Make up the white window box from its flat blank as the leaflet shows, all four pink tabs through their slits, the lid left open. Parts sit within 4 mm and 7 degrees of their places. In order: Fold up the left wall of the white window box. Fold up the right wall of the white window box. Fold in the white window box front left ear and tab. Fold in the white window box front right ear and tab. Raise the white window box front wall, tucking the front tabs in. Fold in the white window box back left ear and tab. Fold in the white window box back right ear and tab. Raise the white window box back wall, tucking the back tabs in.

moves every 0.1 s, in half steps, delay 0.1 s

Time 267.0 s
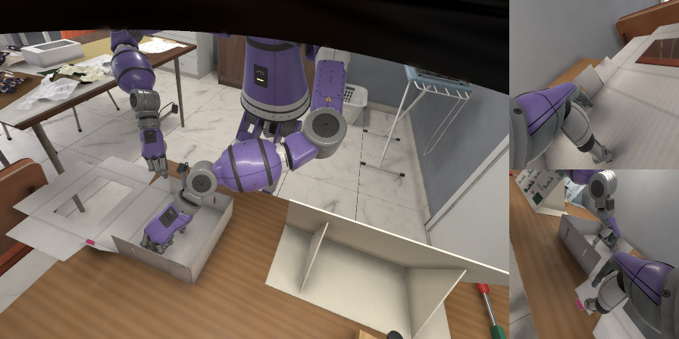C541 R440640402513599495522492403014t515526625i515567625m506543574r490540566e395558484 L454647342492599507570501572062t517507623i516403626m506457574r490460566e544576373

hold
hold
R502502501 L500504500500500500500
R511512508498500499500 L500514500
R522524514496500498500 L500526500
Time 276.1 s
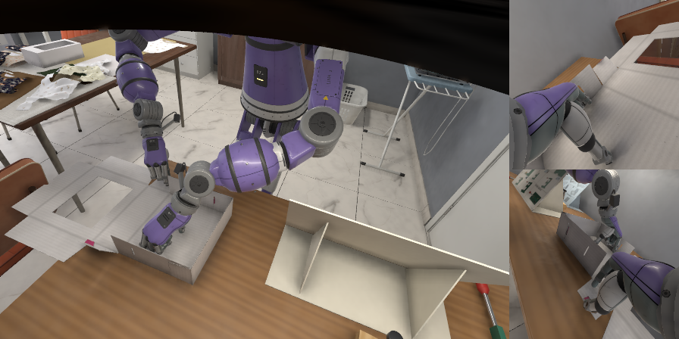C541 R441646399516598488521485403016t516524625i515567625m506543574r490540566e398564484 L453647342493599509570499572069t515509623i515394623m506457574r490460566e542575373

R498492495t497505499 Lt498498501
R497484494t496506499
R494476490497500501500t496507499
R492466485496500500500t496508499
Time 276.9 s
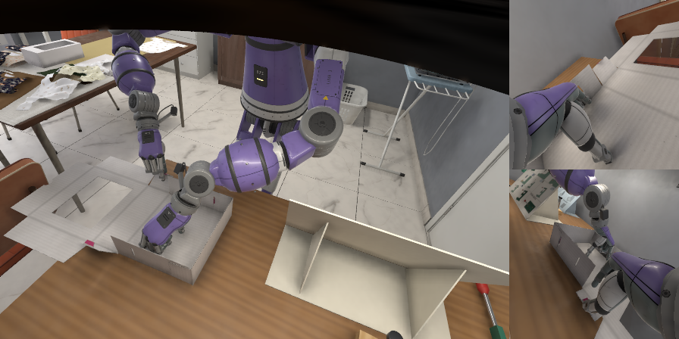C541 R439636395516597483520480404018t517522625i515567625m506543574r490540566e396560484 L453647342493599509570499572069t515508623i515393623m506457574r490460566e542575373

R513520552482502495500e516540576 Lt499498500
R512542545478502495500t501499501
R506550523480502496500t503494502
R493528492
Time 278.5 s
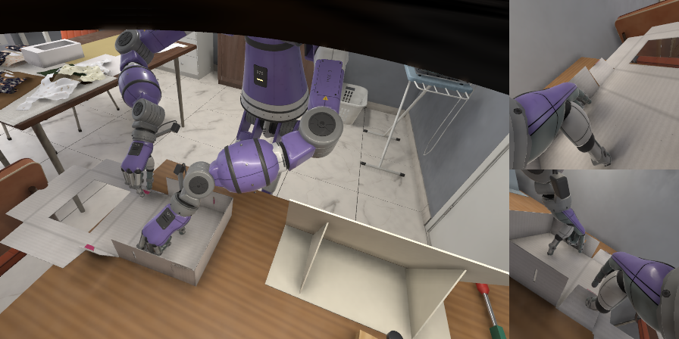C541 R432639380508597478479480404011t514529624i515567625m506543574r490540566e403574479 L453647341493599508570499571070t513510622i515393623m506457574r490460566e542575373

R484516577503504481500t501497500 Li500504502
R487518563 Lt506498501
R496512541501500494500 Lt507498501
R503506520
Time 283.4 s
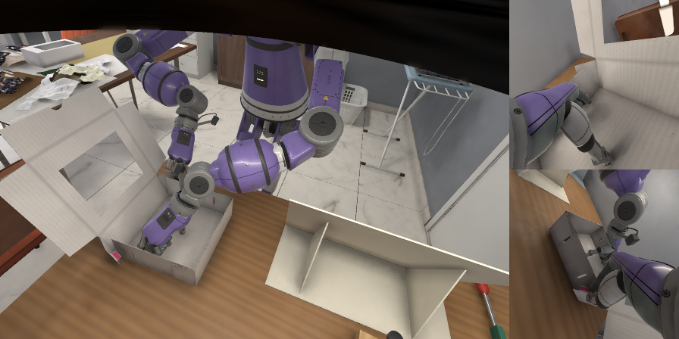C541 R452631389465593490516495401000t516537624i517550625m506545566r490542559e406573466 L453647341493599508570499571069t514510622i515394623m506457574r490460566e542575373

R462500512487518473500
R461504513486520475500e483492557 Li500502500
R464508513485520476500
R464510513485520476500 Li500503501
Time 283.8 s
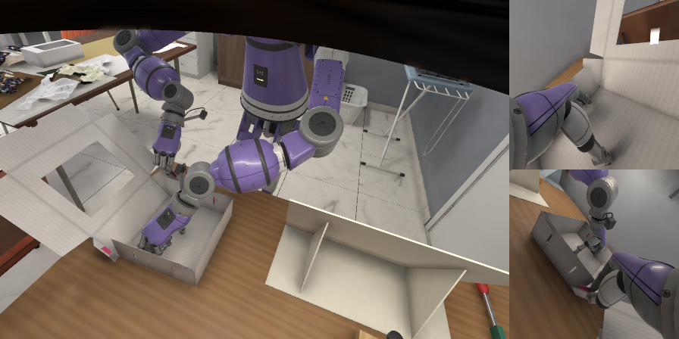C541 R445630392484598485499484401000t516537624i517550625m506545566r490542559e402571478 L453647341493599508570499571069t514510622i515394623m506457574r490460566e542575373

R468512513486518479500 Li500505502
R472514510487516482500 Li500507502
R478512507488514484500 Li500509502
R481512506490514488500 Li500510503
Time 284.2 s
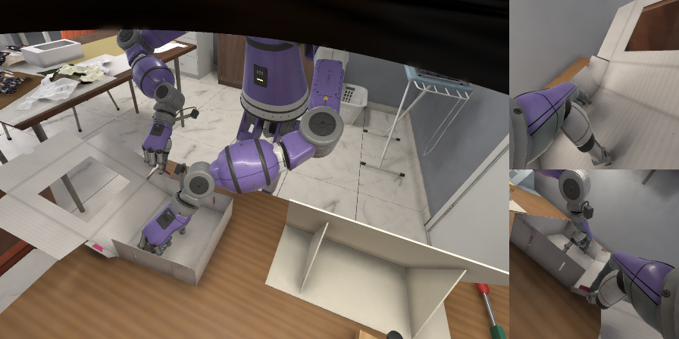C541 R439632395497597476484476404000t516536624i517550625m506545566r490542559e401572489 L453647341493599508570499571069t514510622i515395623m506457574r490460566e543575373

R489508503495508493500 Li500510503
Li500511503
Li500511503
hold
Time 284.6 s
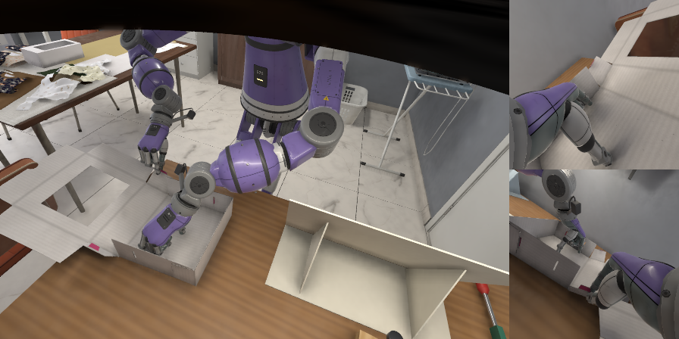C541 R437634395501596472476473407000t516536624i517550625m506545566r490542559e402573492 L453647341492599508570500571068t514510622i515398625m506457574r490460566e543575373

hold
Rt501503499i500499499
Rt500501500i500499500
Rt500499500i500501500
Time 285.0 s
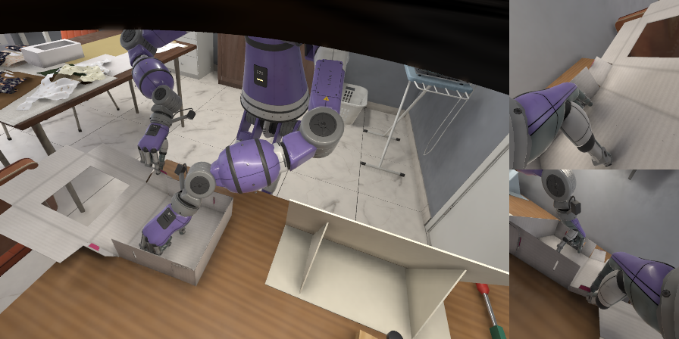C541 R437634395501596472476473407000t516536624i517550625m506545566r490542559e402573492 L453647341492599507570501571068t514511622i515399625m506457574r490460566e543575373

Rt500499500i500503501 Li500508501
Rt500498500
Rt500497500i499503501 Li500507501
Rt500492500i498513501m500499503r500499502
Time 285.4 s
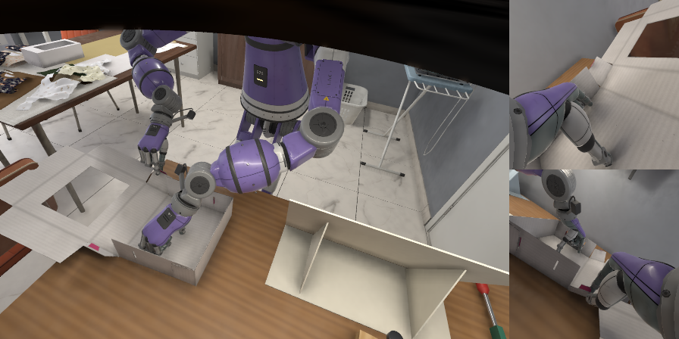C541 R437634395501596472476473407000t515535624i517552626m506545566r490542559e402573492 L453647341492599507570501571068t514511622i515399625m506457574r490460566e543575373

Rt500489500i498517500m500499505r500499504 Li500508502
Rt500492500m500500506r500499505 Li500509502
Rt500497500m500500505r500499505
Rt500502500i500502499m500500502
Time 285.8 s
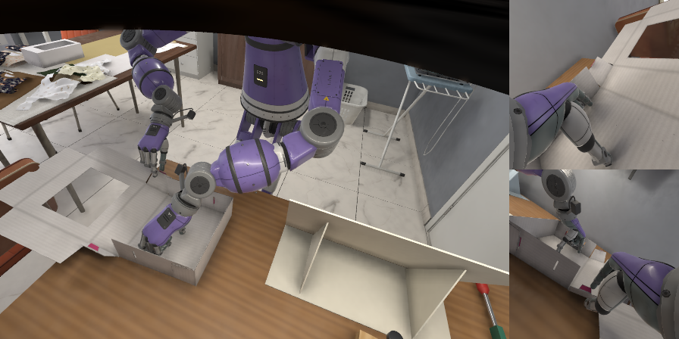C541 R437634395501596472476473407013t515526624i515564628m506544570r490541562e402573492 L453647341492599507570501571068t514511622i515399625m506457574r490460566e543575373

Rt500502500i500499499m500500502
hold
R497502496
R496502495
R494500494
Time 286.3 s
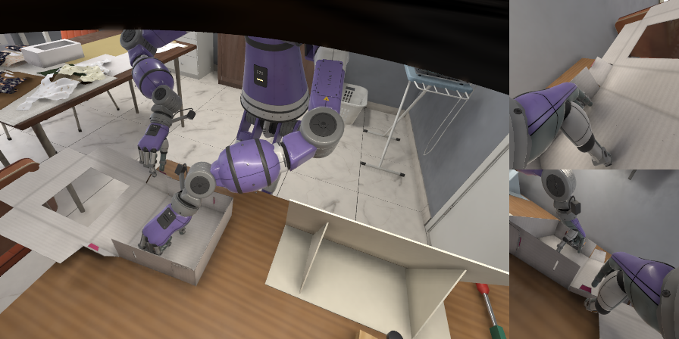C541 R437634395501596472476473407015t515526624i515567625m506544574r490540566e402573492 L453647341492599507570501571068t514511622i515399625m506457574r490460566e543575373

R494500494
hold
hold
hold
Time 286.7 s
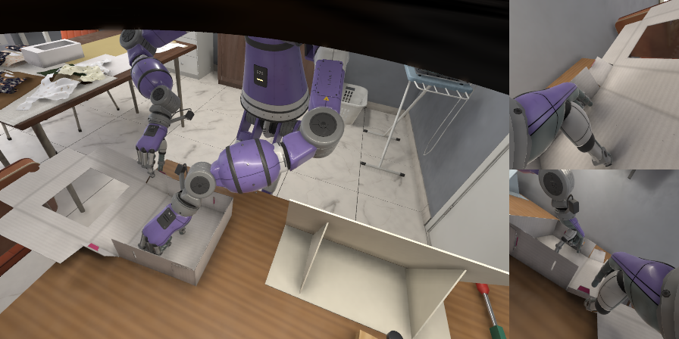C541 R436634395501596472476473407015t515526624i515567625m506544574r490540566e401572492 L453647341492599507570501571068t514511622i515400625m506457574r490460566e543575373

hold
hold
R500502500
hold
hold
R501500498
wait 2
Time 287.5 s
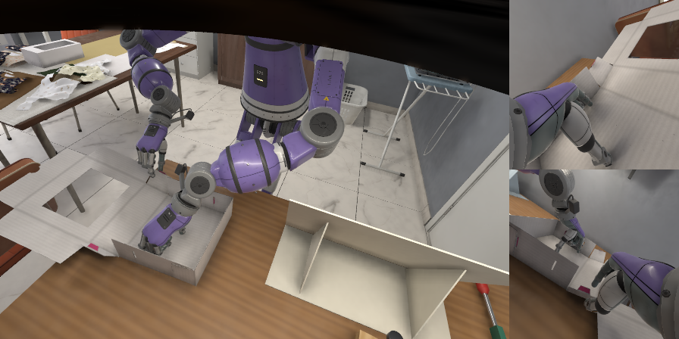C541 R436634395501596472476473407015t515526624i515567625m506544574r490540566e401572492 L453647341492599507570501571068t514511622i515400625m506457574r490460566e543575373

hold
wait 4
Li501509502
hold
hold
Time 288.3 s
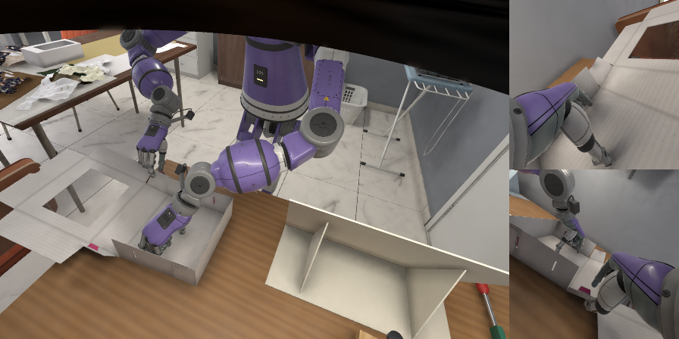C541 R436634395501596472476473407015t515526624i515567625m506544574r490540566e401573492 L453647341492599507570501571068t514511622i515400625m506457574r490460566e543575373

hold
Li500509502
hold
hold
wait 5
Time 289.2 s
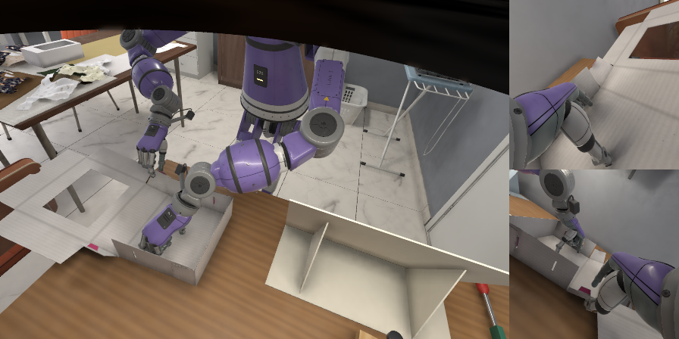C541 R436634395501596472476473407015t515526624i515567625m506544574r490540566e401573492 L453647341492599507570501571067t514511622i516400625m506457574r490460566e543575373

hold
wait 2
R506492506489500503500t500505500i500496500
R511484513481500506500t500510500i501490500
R520484517477500506500t500507499i500493499m500500499 Li499509502
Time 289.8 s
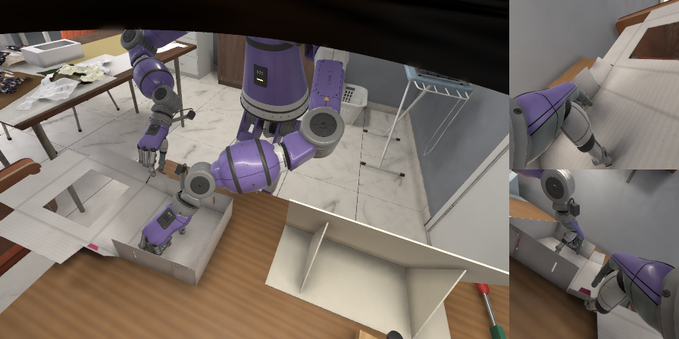C541 R436633395500595470477471407014t515527624i515567625m506544574r490540566e402573493 L453647341492599507570501571068t514511622i516400625m506457574r490460566e543575373

R525488513477500506500t500501500i500499500m500499500
R523498508482500504500t500502500i500498500
R516504504490500502500t500509498i501491498m500500499r500500499
R507508499t500501500i500499500m500501500r500500501
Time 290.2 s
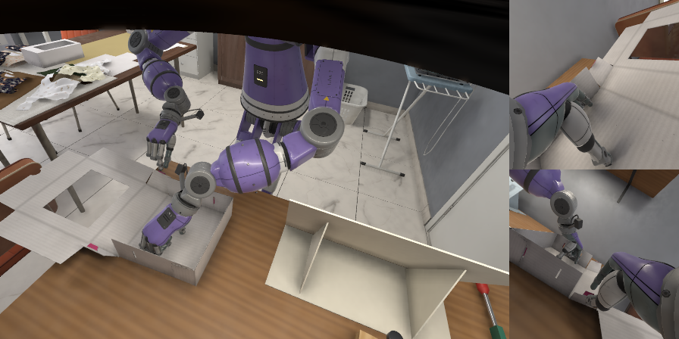C541 R441630397496589455478455413003t515534624i516560625m506543574r490540566e405577499 L453647341492599507570501571067t514511622i515400625m506457574r490460566e543576373

R500510496t500503499i500498499e501502494 Li500508501
R495514493t501511496i502490496m500500498r500500498e500500491
R493514492t500501500i500499500m500499500r500500499 Li500507501
R488514496t501507498i501494498m500499498r500500498
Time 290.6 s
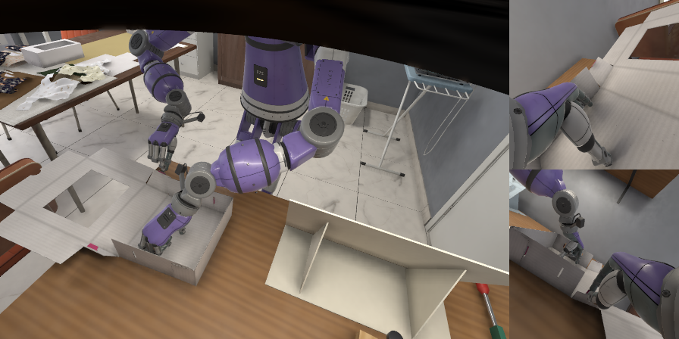C541 R441632397496589454478455414000t516541622i517552623m507544573r490540565e405578498 L453647341492599507570501571067t514511622i515400625m506457574r490460566e543575373

R485514499t500499500i500501500m500500497r500500497 Li500508502
R484514501t500496502i499504502m500500501r500500502
R485514499t500499501i500502501m500500501r500500501
R488516496t500503500i500498500m499500500r500500501
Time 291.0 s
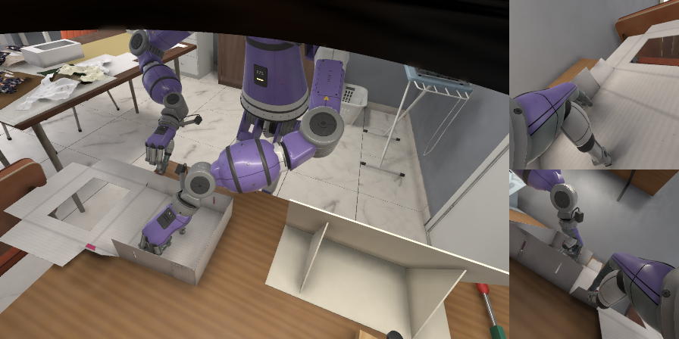C541 R439635397496589454478455414000t515538624i516555625m507543572r490540564e406578499 L453647341492599507570501571067t514511622i515400625m506457574r490460566e543575373

R492516494t500498501i500502501m500500502r500500501 Li501508502
R496516491m500500502
R498514492t500495501i499505502
R498510492t500498500
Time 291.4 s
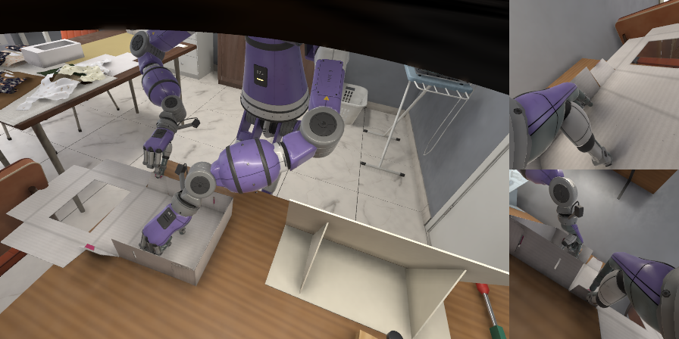C541 R437638396496589454478455414000t515537625i516557626m506543574r490540566e406579499 L453647341492599507570501571067t514511622i515400626m506457574r490460566e543575373

Ri499502500
Ri500499499
Li500507501
Rt500501500
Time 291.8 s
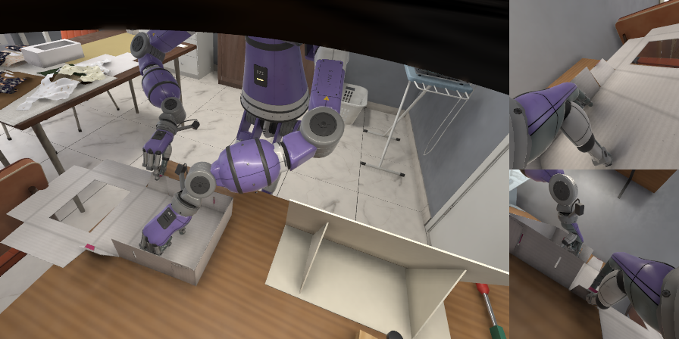C541 R437638395496589454478455414001t515535625i516559626m506543574r490540566e407579498 L453647341492599507570501571067t514511622i516401626m506457574r490460566e543575373

Rt500503499i500497499
Rt500508498i501493498m500500498r500500499
Rt501512496i502489496m500500497r500500497
Rt501512496i502489496m500500497 Li500508502
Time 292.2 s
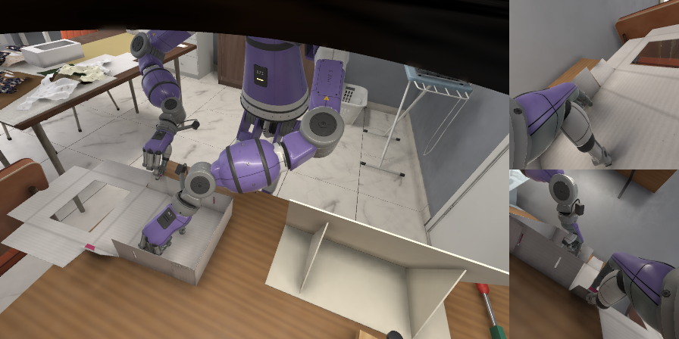C541 R437638395496589454478455414000t515536624i516557625m506544573r490540565e407579498 L453647341492599507570501571067t514511622i515400625m506457574r490460566e543575373

Rm500500497r500500497
R499500497i501494498m500500497r500500497
R497498496m500500497
R497498496m500500497r500500497
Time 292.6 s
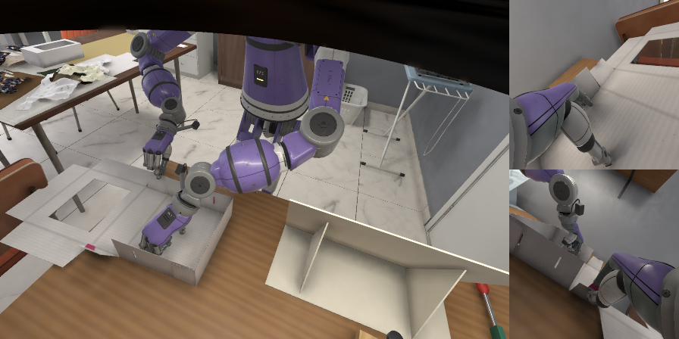C541 R437638395496589454478455414000t516541623i517553624m506544570r490540561e407579498 L453647341492599507570501571067t514511622i515401625m506457574r490460566e543575373

Rm500500497r500501497
hold
Rm500500497r500501498
hold
Rm500500497r500501498
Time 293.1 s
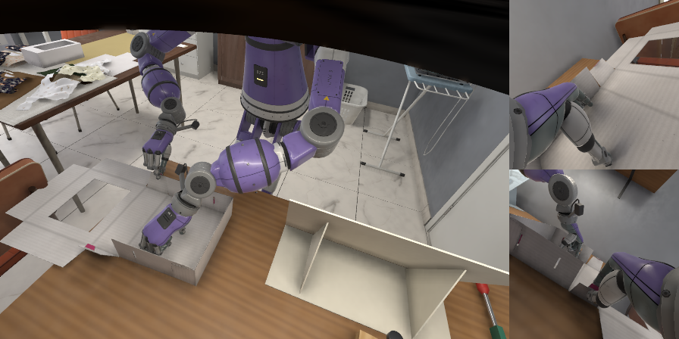C541 R437638395496589454478455414000t516541623i517553624m507544565r490542558e406579498 L453647341492599507570501571067t514511622i515401625m506457574r490460566e543575373

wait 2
Rt501506498i501495498m500501499r500501500 Li500507501
Rt500502499i500498499m500501500r500500501
Rt500499500i500501500m500500501
Rt500499500i500501500r500499500
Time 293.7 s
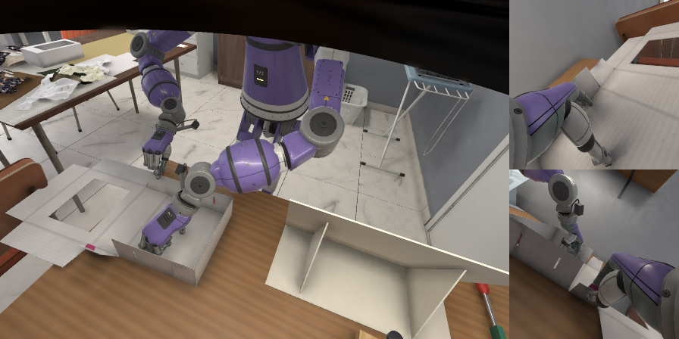C541 R437638395496589454478455414000t516540623i517553624m507545563r490543557e406579498 L453647341492599507570501571067t514511622i515400625m506457574r490460566e543575373

Rt500498500i500502500 Li500508502
Rt500498500i500502500
Rt500494500i499506500m500499501r500500501
Rt500491501i499509501m500500502r500499505 Li500508502
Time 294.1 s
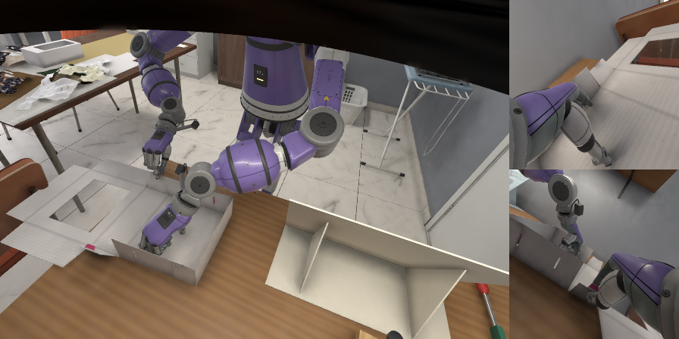C541 R437638395496589454478455414000t516538623i517556624m507544564r490542556e406579498 L453647341492599507570501571067t514511622i515400625m506457574r490460566e543575373

Ri499508501m500499507r500498506
Rt499494501i499506501r500498506
Rm500500504r500500505
Rm499501503 Li500507501
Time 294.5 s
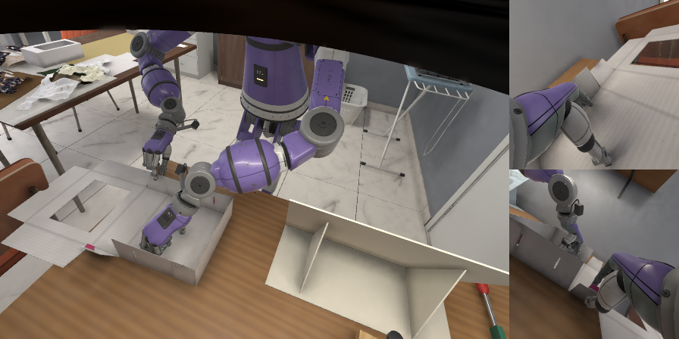C541 R437638395496589454478455414009t516529624i516565625m507543570r490540562e406579498 L453647341492599507570501571067t514511622i515401626m506457574r490460566e543575373

Rm500500502 Li500506501
Rm500500502r500500501
R499500497m500500502 Li500506501
R499500497498502499500
R498498495496506500500
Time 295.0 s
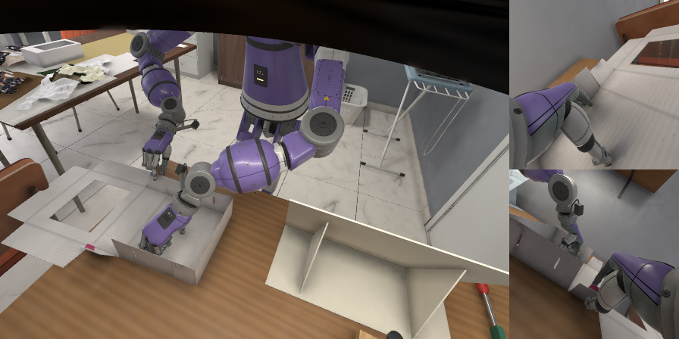C541 R437638395496589454478455414012t515528624i515566625m506543573r490540566e406579498 L453647341492599507570501571067t514511622i515400625m506457574r490460566e543575373

R498496495495508502500
R497494496496510503500
R502486501497510501500 Li500507502
R507478508496510500500 Li500508502
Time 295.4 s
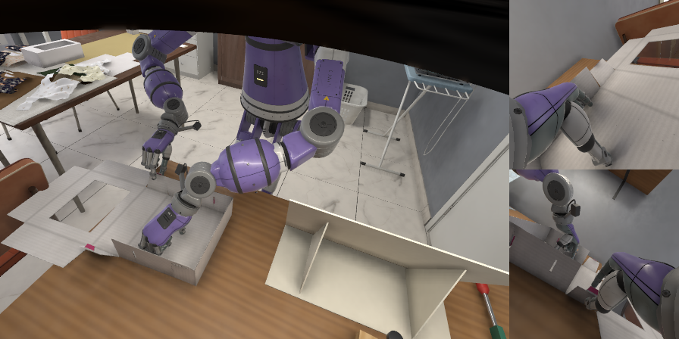C541 R436637394493587452473452417012t515528624i515566625m506543574r490540566e408581498 L453647341492599507570501571067t514511622i515400625m506457574r490460566e543575373

R509474514
R508476515
R505488512
R504500509
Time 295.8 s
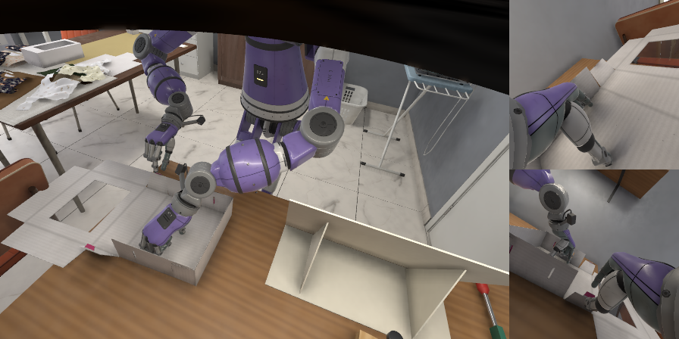C541 R438631397491586450471450418012t515528624i515566625m506543574r490540566e408581500 L453647341492599507570501571067t514511622i515401626m506457574r490460566e543575373

Re496498498
Li500507501
hold
Li500506501
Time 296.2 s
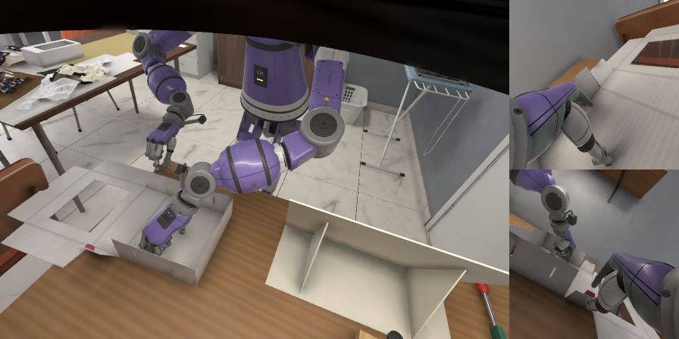C541 R439632398491586450471450418012t515528624i515566625m506543574r490540566e407580500 L453647341492599507570501571067t514511622i515401625m506457574r490460566e543576373

hold
Li500507501
R498502499t500503500i500498500
R496502500t500505500i500496500 Li500508502
R495504502501500503500t500505500i500496500
R495504502t500505500i500496500
R497506501500500500500t500505500i500496500
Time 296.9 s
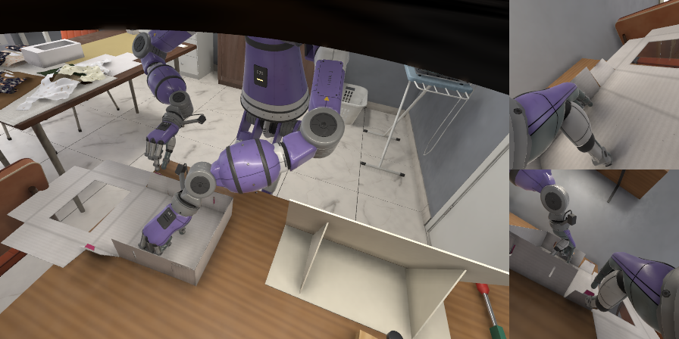C541 R438632398491586450471450418007t515532624i515563625m506543574r490540566e407580501 L453647341492599507570501571067t514511622i515401625m506457574r490460566e543576373

R498506499t500505500i500495500
R498506499i501495500
R497508496t500504499i500496499
R498512495t501511496i502489496m500500498r500500498
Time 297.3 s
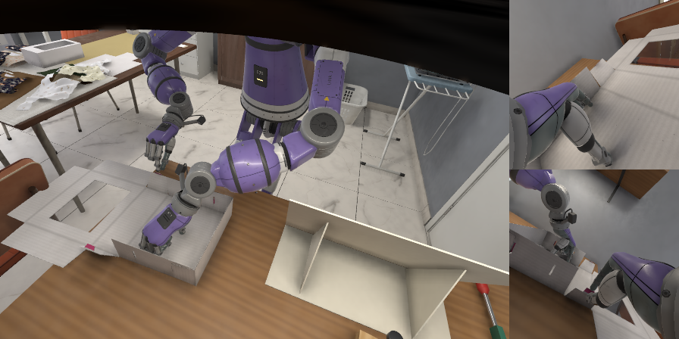C541 R438633399491586450471450418000t515537625i516558625m506543574r490540566e407580501 L453647341492599507570501571067t514511622i515401626m506457574r490460566e543576373

R498512492t500503499i500498499m500501500r500499500
R498512490t501506498i501494498m500500498r500500498
R497510489t500501500i500499500m500500497r500500497 Li501507501
R497510489t500501500i500499500
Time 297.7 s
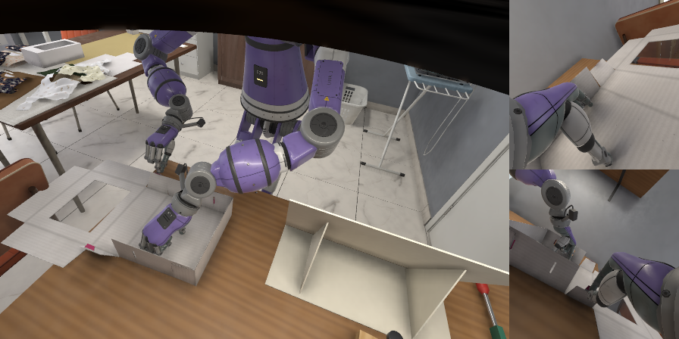C541 R438635398491586450471450418000t515541623i517554624m506544573r490540565e408581500 L453647341492599507570501571067t514511622i515401626m506457574r490460566e543576373

R496510491m500500497r500500497
R498514492m500500498r500501498
R497510489t500497501i500502501m500499504r500500504 Li500508502
R496504486m500499504
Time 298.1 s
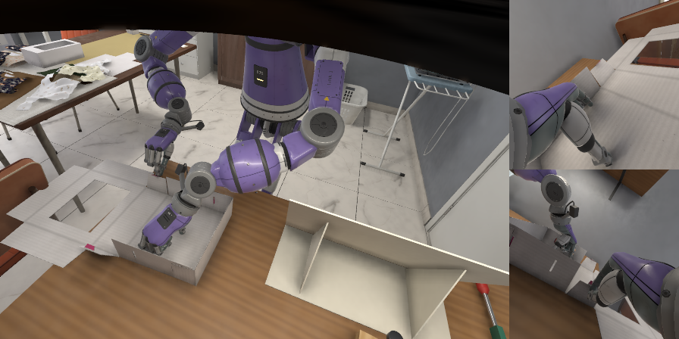C541 R437636396491586450471450418000t515541624i516554624m506544570r490540561e409582499 L453647341492599507570501571067t515511622i516401625m506457574r490460566e543576373

R495502484
R494500481m500501502
R493500478
R492502480
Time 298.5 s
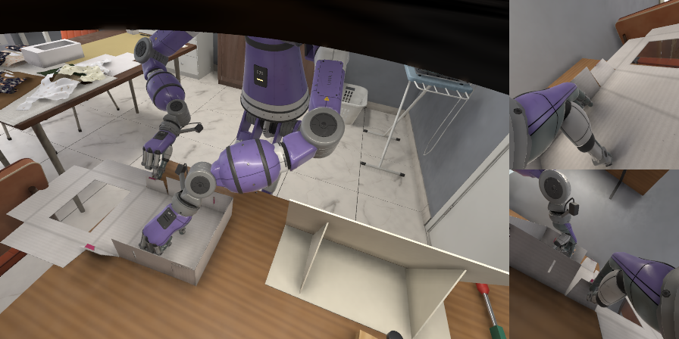C541 R436637393491586450471450418000t515538624i517555625m506543573r490540566e409583497 L453647341491599507570501571067t515511622i516401626m506457574r490460566e543576373

R493504483
R494502486
R497502489
hold
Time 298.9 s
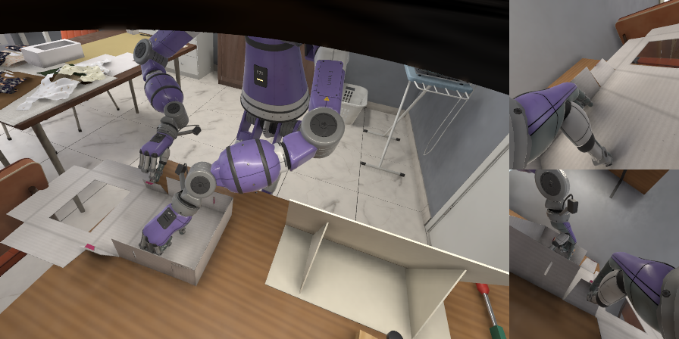C541 R435637390491586450471450418000t515538625i517555625m506544574r490540566e409584495 L453647341491599507570501571067t515511622i516401626m506457574r490460566e543576373

hold
hold
R499482502510492498500t500497500i499503500 Li499507501
R500466504521484495500t500491500i499509500e460446490
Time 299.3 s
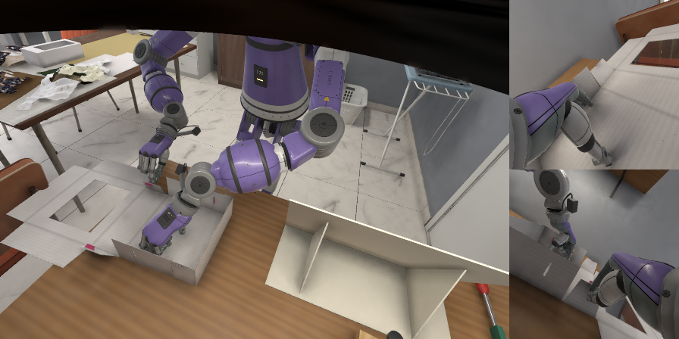C541 R435637389491586450471450418000t515538625i517555625m506544574r490540566e409584494 L453647341491599507570501571067t515511622i516401626m506457574r490460566e543576373

R500464504524478493500t500489500i499512500
R500478504524478493500i499509500
R503488504524476493500 Li500508502
R504492500526476493500
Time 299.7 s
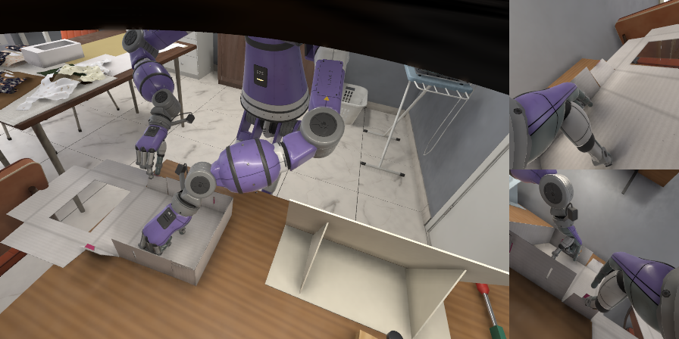C541 R436632391500593463481464409012t515528625i515566625m506544575r490540566e402573492 L453647341491599507570501571067t514511622i515401625m506457574r490460566e543576373

R503496499526478493500
R504496497525478495500
R503498499525476495500 Li500507501
R505500498525476495500
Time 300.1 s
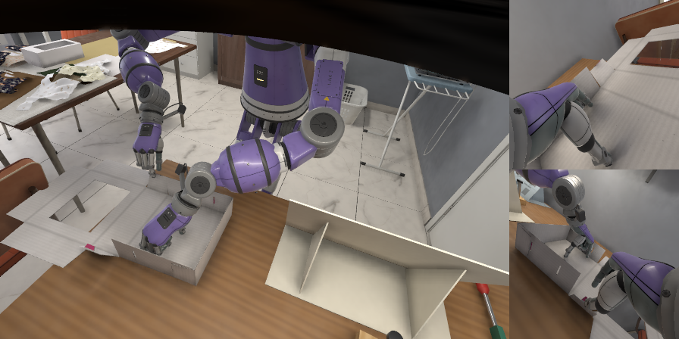C541 R437631392508598480495481402014t515526625i515567625m506544575r490540566e397564486 L453647341491599507570501571067t515511622i515401626m506457574r490460566e543576373

R505500498524476497500 Li500506501
R504502497523478499500
R501520498516486499500e500478462
R501540498e506504476 Li500507501
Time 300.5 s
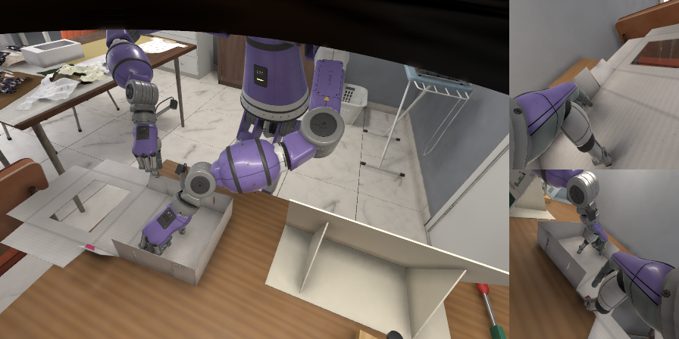C541 R438631392511599498511497401014t515526625i515567625m506544575r490540566e395555478 L453647341491599507570501571067t515511622i515401625m506457574r490460566e543576373

R501550503
R502546508
R504532518 Li500508502
R507516526
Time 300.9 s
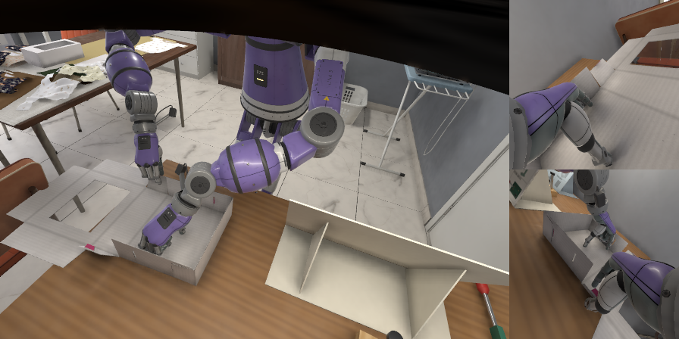C541 R438639393512599502514500401014t515526625i515567625m506544575r490540566e397557475 L453647341492599507570501571067t515511622i515401625m506457574r490460566e543575373

R507512529
R510514528
R508518523503500499500
R506520519507500499500
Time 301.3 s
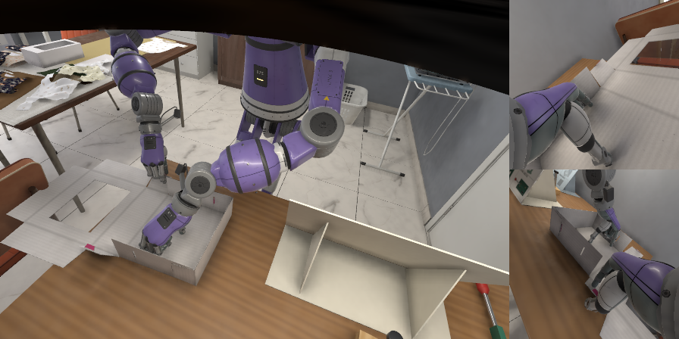C541 R440642399511599502514500401014t515526625i515567625m506544575r490540566e397560479 L453647341491599507570501571067t515511622i515401626m506457574r490460566e543575373

R503520511507500499500
R502518505506500501500
R500514500497500501500
R498508499489500499500 Li500507501
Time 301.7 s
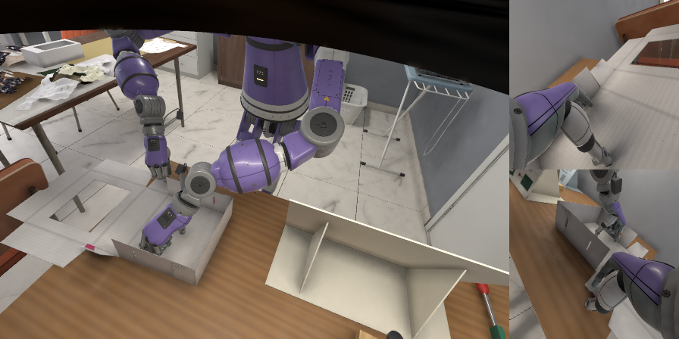C541 R441646402512599506514504401014t515526625i515567625m506544575r490540566e397561479 L453647341491599507570501571067t515511622i515401626m506457574r490460566e543575373

R497504501489500499500
hold
hold
hold
